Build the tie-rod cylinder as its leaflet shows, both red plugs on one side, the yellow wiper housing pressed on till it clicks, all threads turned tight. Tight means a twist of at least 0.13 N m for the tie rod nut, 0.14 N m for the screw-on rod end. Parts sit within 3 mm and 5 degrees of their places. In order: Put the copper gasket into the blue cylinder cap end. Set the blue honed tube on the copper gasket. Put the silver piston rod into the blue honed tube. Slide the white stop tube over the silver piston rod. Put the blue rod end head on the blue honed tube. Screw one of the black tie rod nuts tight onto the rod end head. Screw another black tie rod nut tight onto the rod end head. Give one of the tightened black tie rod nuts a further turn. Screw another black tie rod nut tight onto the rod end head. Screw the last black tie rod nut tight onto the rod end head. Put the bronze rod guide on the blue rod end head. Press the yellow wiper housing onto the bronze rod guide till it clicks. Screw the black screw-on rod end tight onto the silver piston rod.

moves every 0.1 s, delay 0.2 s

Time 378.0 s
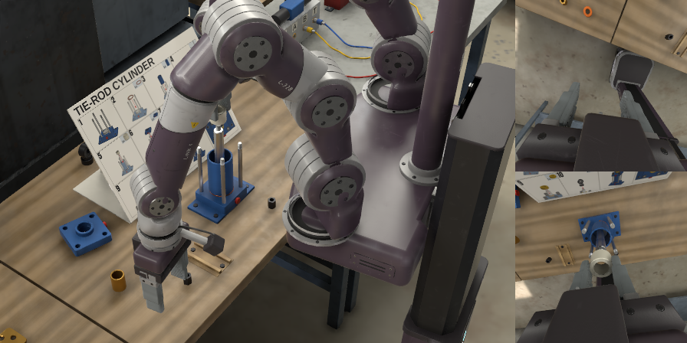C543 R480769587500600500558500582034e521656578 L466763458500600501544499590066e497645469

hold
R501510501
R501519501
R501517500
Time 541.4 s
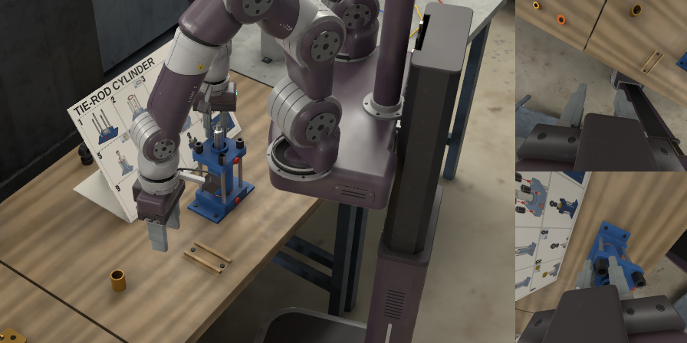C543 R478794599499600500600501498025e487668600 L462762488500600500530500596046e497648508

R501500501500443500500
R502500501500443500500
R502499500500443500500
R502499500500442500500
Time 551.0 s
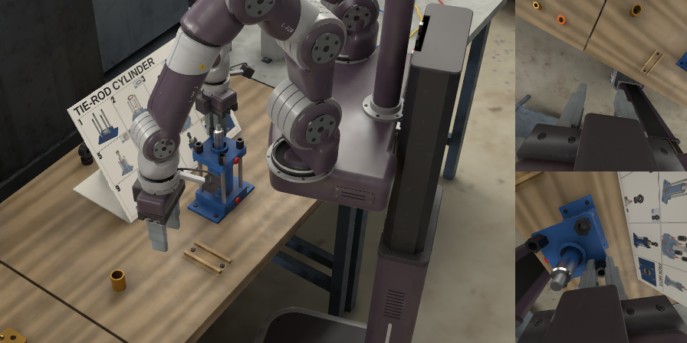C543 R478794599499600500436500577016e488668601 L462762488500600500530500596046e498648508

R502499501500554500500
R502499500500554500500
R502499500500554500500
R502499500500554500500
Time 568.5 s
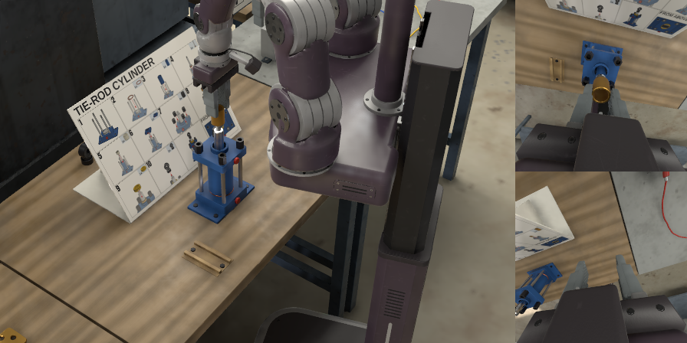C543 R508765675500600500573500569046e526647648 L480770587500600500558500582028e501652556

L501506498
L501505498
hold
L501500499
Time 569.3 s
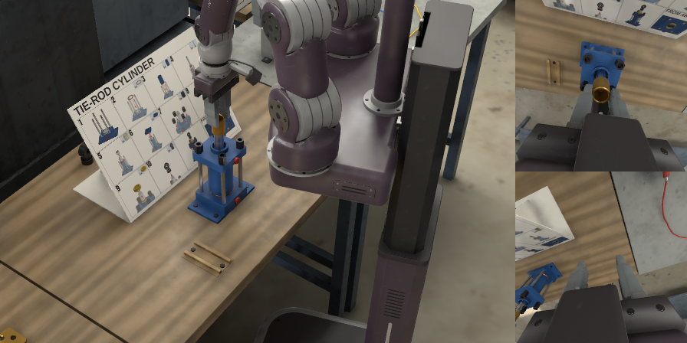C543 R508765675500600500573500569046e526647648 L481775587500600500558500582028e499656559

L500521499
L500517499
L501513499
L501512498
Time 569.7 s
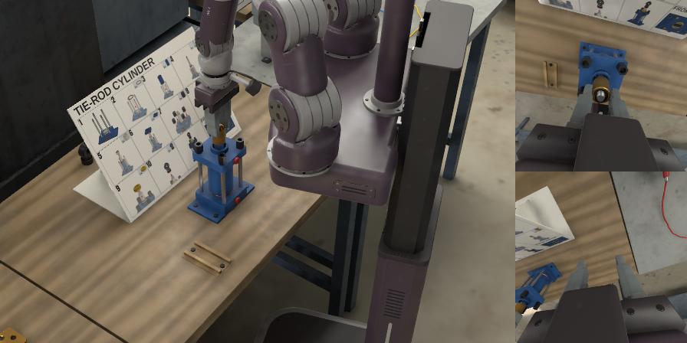C543 R508765675500600500573500569046e526647648 L481783587501600500558500582028e496661563

L500514499
L500516499
L500513499
L500509499
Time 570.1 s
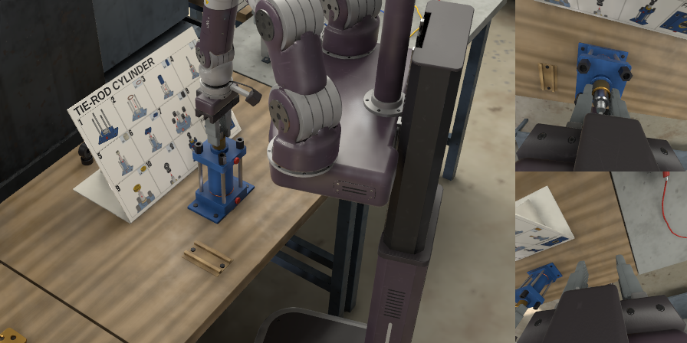C543 R508765675500600500573500569046e526647648 L481789586501600500558500582028e494666566

L500504499
hold
hold
L500500499500500501510
hold
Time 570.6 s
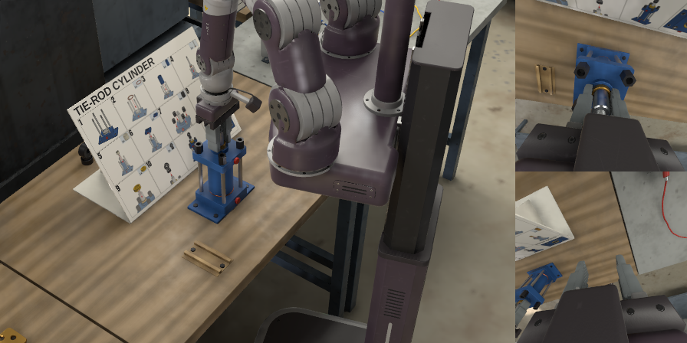C543 R508765675500600500573500569046e526647648 L481792586501600500558500582028e493669568

L501500499500500500500
hold
hold
hold
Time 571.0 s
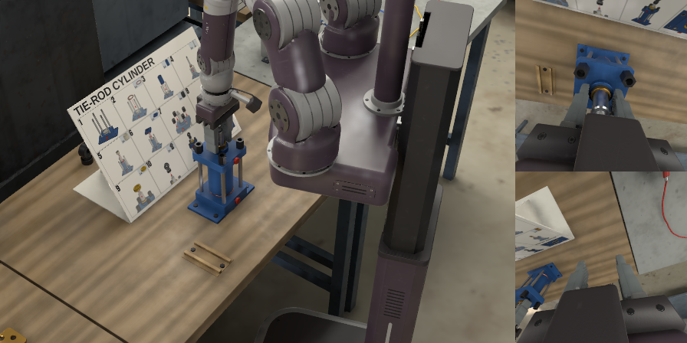C543 R508765675500600500573500569046e526647648 L481793587500600500558500582039e493669568

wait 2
R493510504500500500514 L500484499
R483522510 L500469498
R475534515 L500460496
R469542519 L499457491500499500508
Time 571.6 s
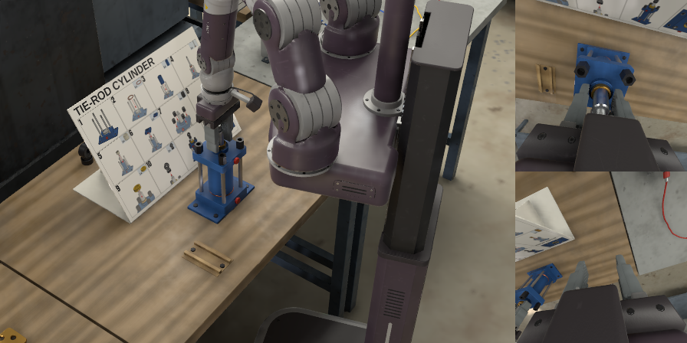C543 R507767676500600500573500569048e524648650 L481790587500600500558500582038e494667567

R467546521501499501500 L496467474500498500500
R466547521 L492479456499496499500
R466546521 L490487443499495499500
R465546521 L489491438499494500500
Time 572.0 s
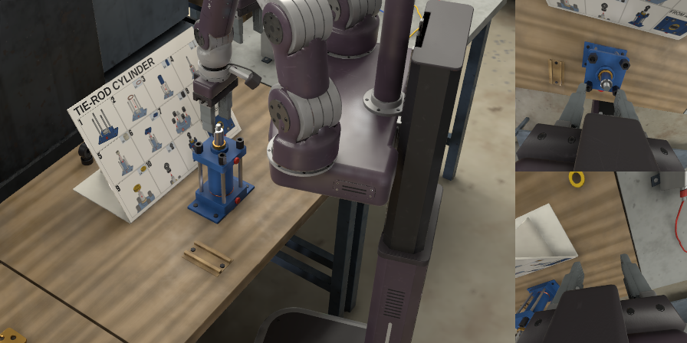C543 R496781683501600499573500569060e512664661 L480775584499600501557500582046e498655556

R465547522501499501500 L488493435499494500500
R466547522 L488492435498494500500
R467545521 L489492436498494501500
R469542520 L489493435498494501500e498493469
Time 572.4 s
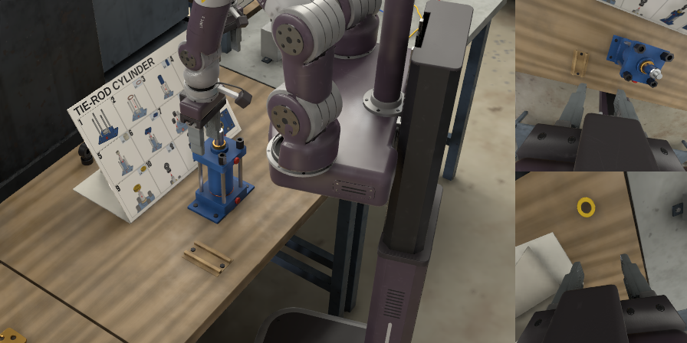C543 R481802693501600499572500569060e501687669 L475770560500600501551499586046e497649540

R476534516 L489493435498494500500e496494471
R482524511 L489493434498494500500e497496471
R491511505 L489493434498494500500e498497472
R497502501 L490492434498494500500e498500473
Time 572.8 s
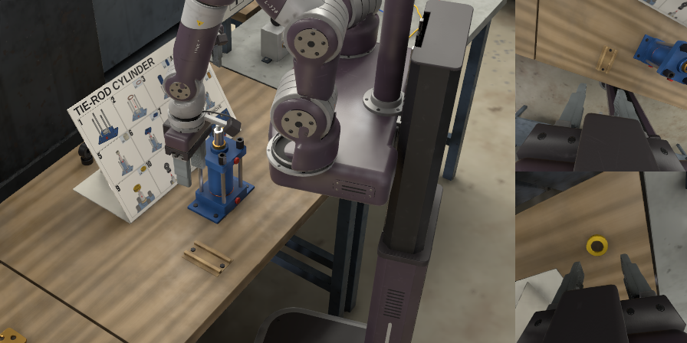C543 R466822703501600499572500570060e496712671 L470767531500600502542498591046e497645525

L490492435497494500500e497501474
L491493439497495500500e496503476
L493495452498496500500e496503480
L496497467498497500500e497503486
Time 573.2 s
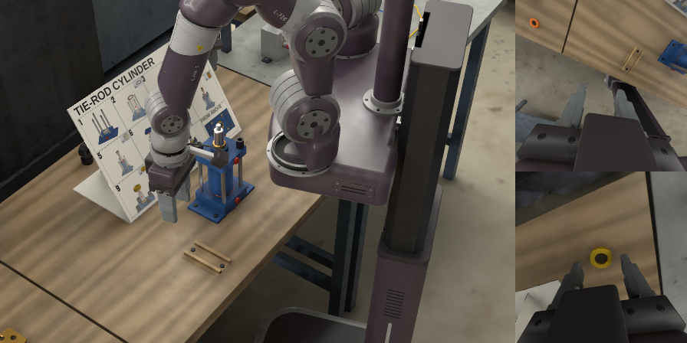C543 R464825704500600500572500570060e496717670 L465763504500600502534498594046e496645513

L498498482e498501493
L500498493e499500498
hold
hold
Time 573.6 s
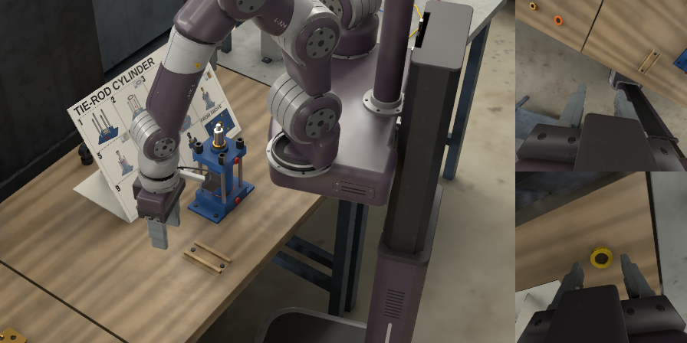C543 R464825704500600500572500570060e496717670 L462762490500600501530499595046e495646507

R501507499
R502515499500499500500
R502517500
R501514500
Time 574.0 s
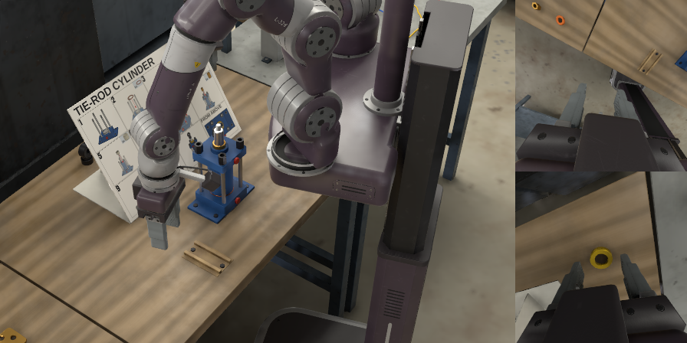C543 R464827704500600500572500570060e496718670 L462762489500600500530500595046e495646507

hold
R500501499
hold
R501499499500500500460
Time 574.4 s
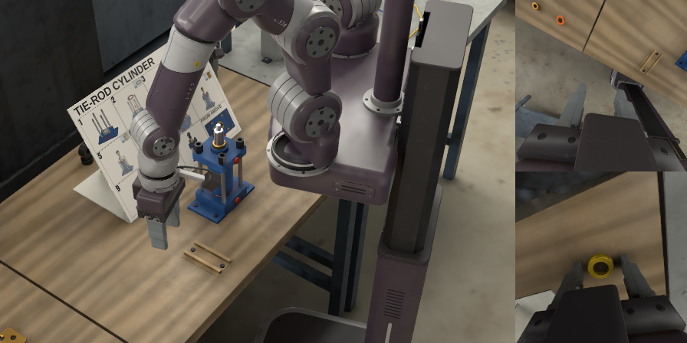C543 R464833704500600499571500570060e496725670 L462762489500600500530500595046e495646507

R501499500500500500460
R501499500500500500460
R501499500500500500490
R501499500500500500490
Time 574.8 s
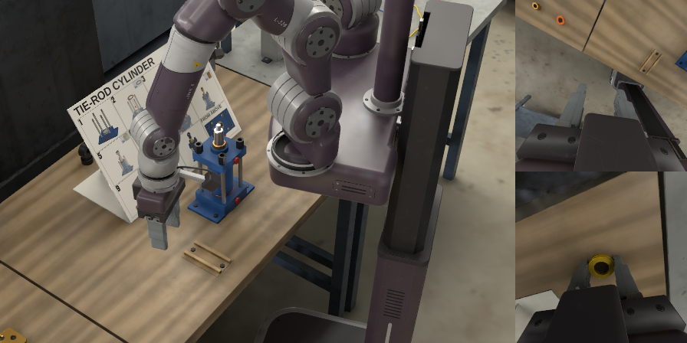C543 R464833704500600500571500570039e496725670 L462762489500600500530500595046e495646507

R501499499500500500490
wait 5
R501483497
R501466494500499501500
R501450490500498500500
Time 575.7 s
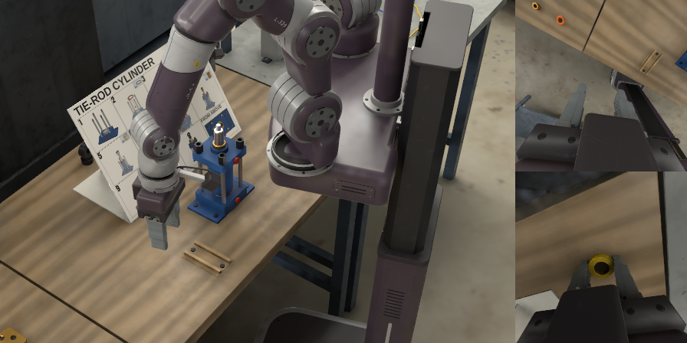C543 R464833704500600499571500570039e496725670 L462762489500600500530500595046e495646507

R502442485500497499500
R502437482499496499500
R502436481499496499500
R503437482499496499500
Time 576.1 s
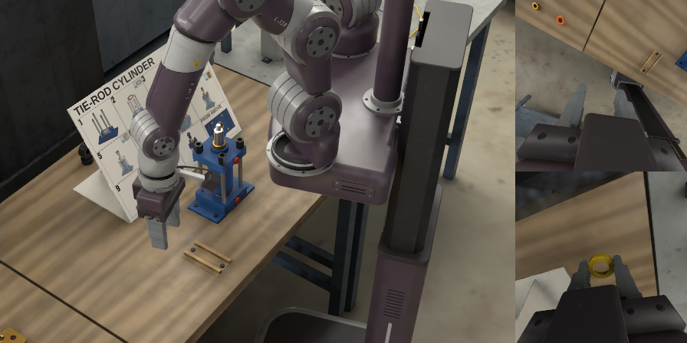C543 R464814701499600501569500572039e495703669 L462762489500600500530500595046e495646507

R503437482499496499500
R502438481499496499500
R502439480499496500500
R502445479499495500500
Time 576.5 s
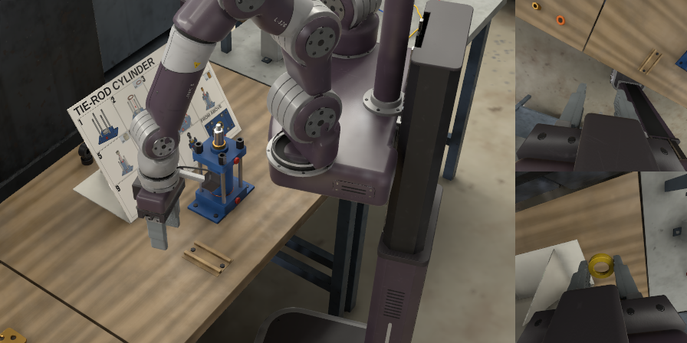C543 R465787693499600501565500576039e498678661 L462762489500600500530500595046e495646507

R503456477499495499500
R504473466499493499500
R505488452499489499500
R506498442499487499500
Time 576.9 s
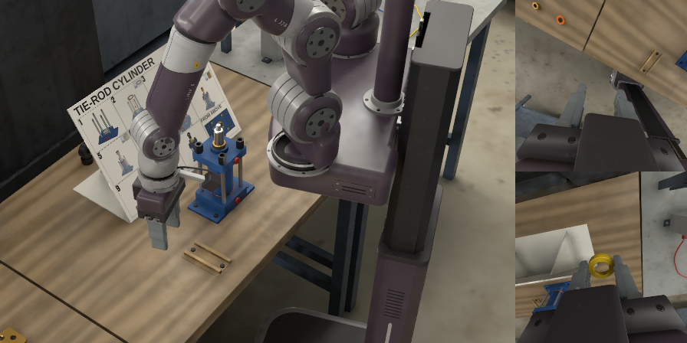C543 R466765684499600501560500580039e505660651 L462762489500600500530500595046e495646507

R506502436499486500500
R507505435499486500500
R507506436499486500500
R507506437499486500500
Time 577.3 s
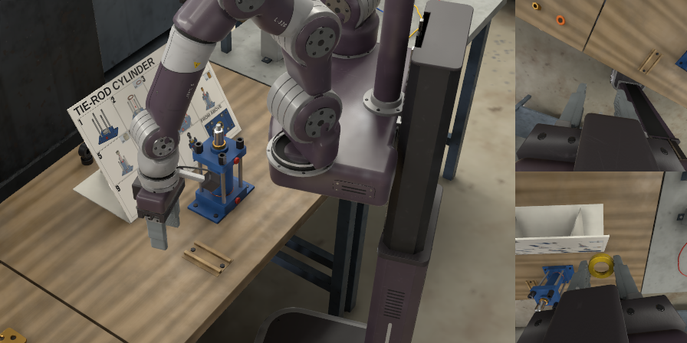C543 R467763661500600501544499590039e506652638 L462762489500600500530500595046e495646507

R507507436499486500500
R507507436499486500500
R507506436498486500500
R508506436498486500500
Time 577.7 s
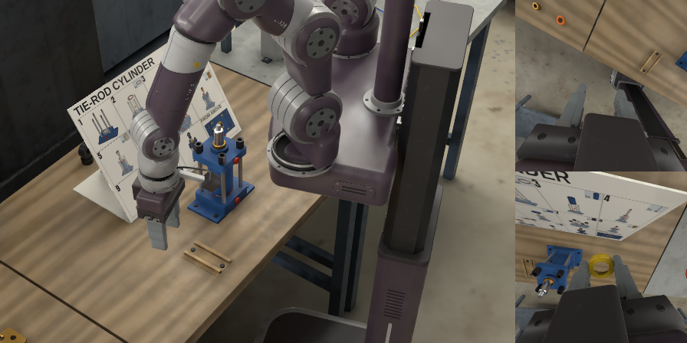C543 R470766634500600501525499597039e504649624 L462762489500600500530500595046e495646507

R508506437499486500500
R507507438499487500500
R507506442498487500500
R506505454498490500500
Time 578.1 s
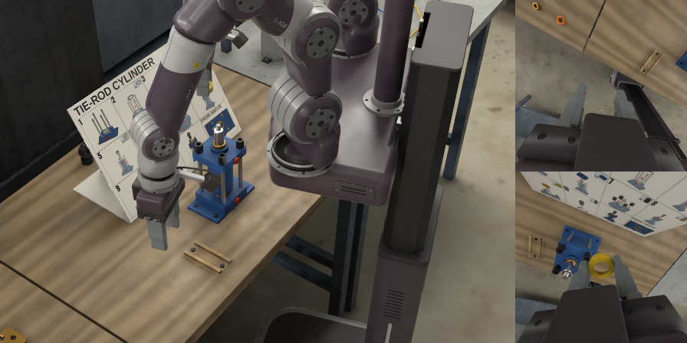C543 R472769610500600501507499600039e503650608 L462762489500600500530500595046e495646507

R504503469498493500500
R502501485
R501500496
hold
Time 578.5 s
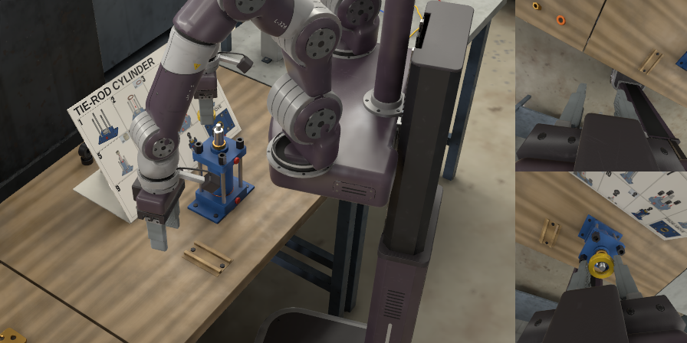C543 R474772586500600501490499600039e503652596 L462762489500600500530500595046e495646507

hold
hold
hold
B500501498
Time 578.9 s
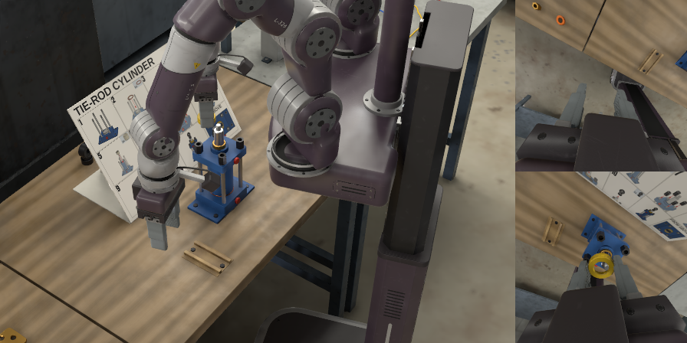C543 R474772585500600500489500599039e502652595 L462762489500600500530500595046e495646507

B499503491
B498506482
B497510472
B497513463
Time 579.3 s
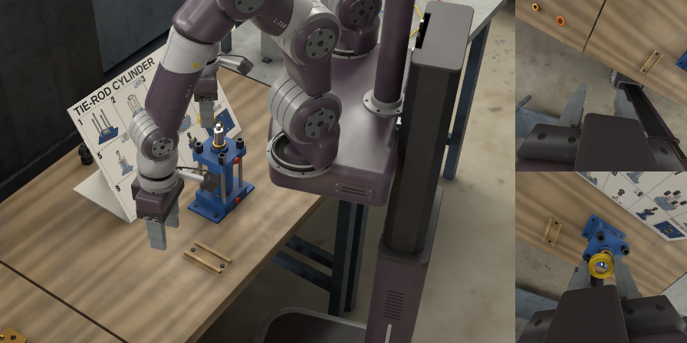C543 R474772585500600500490500600039e503652595 L461762489500600500531500595046e494646507

B496516454
B496519446
B495521439
B495523433
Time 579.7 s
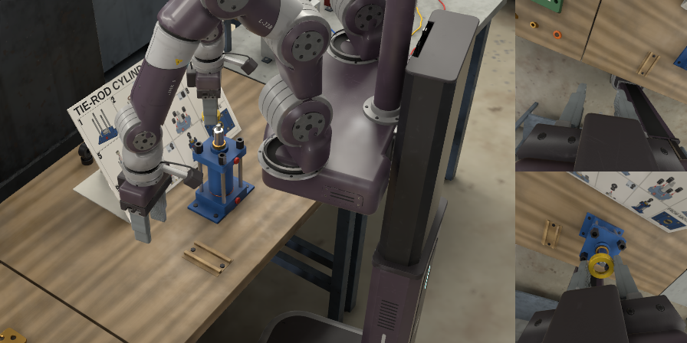C543 R477772588500600500501500600039e506652594 L454762494500600500541500591046e488646508

B494525427
B494526424
B494527421
B494528419
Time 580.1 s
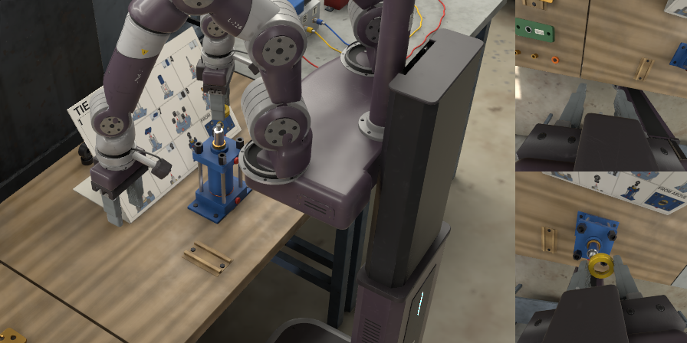C543 R482772592500600500521500598039e512652593 L441762504500600500558500581046e478646511

B494529418
B494529419
B494527422
B494526424
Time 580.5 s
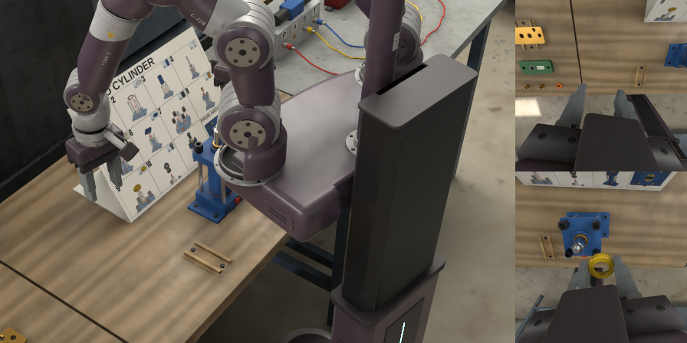C543 R489772595500600500541500591039e519652589 L430762518500600500574500567046e466646518

B495525428
B495523434
B495521441
B496518448
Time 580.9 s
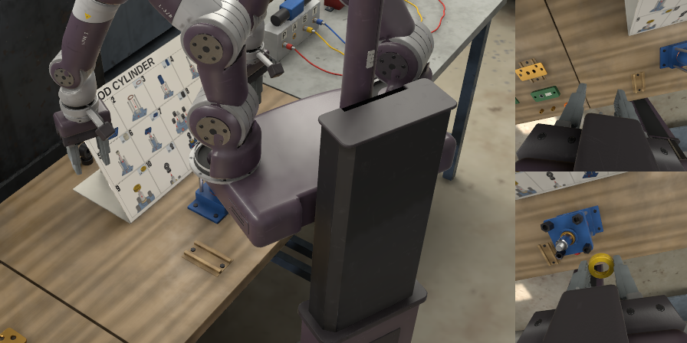C543 R497772597500600500563500578039e525652584 L421762537500600500589500546046e457646527

B496515456
B497512465
B498509474
B499505484
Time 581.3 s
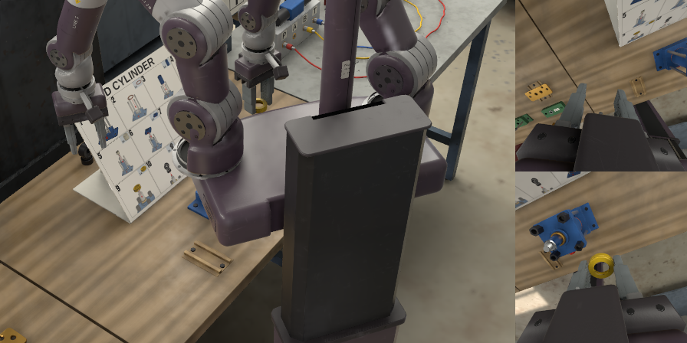C543 R503772597500600500575500567039e528652579 L418762550500600500595500531046e452646534

B499502493
hold
hold
hold
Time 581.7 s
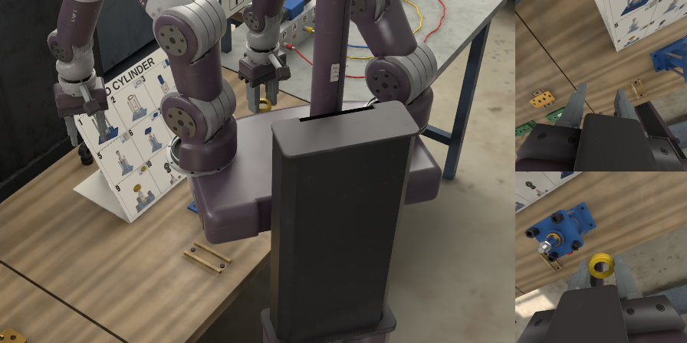C543 R504772597500600500578500562039e529652578 L417762555500600500597500526046e450646537

hold
R492500496500497500500
R482500492500494500500
R471500488500490500500
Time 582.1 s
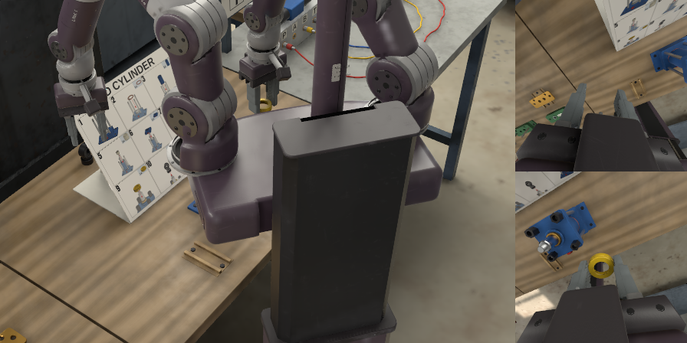C543 R505772596500600500578500562039e528652578 L417762555500600500597500526046e450646537

R463500485500487500500
R461500484500487501500
R464501485499488501500
R475504489499491501500
